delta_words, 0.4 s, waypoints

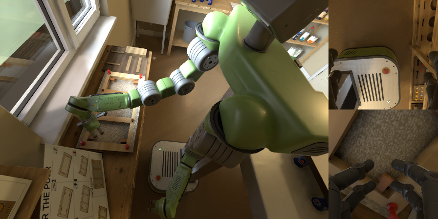R -263 787 363, 6 100 4, 60 0 -80, 24, tips 19 -20 147, 18 20 147, -18 20 147, -18 -20 147. L 132 1064 12, 0 100 0, -99 0 16, 126, tips 18 74 147, 18 -74 147, -18 -74 147, -18 74 147. Base. Camera 1636, 12 82 56, 99 -14 0

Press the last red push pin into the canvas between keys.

R right 3 down 6 away 4 tipaway 1 tipright 1 open 1t500500500i500501500m500501500r500500500 L right 0 B500500500
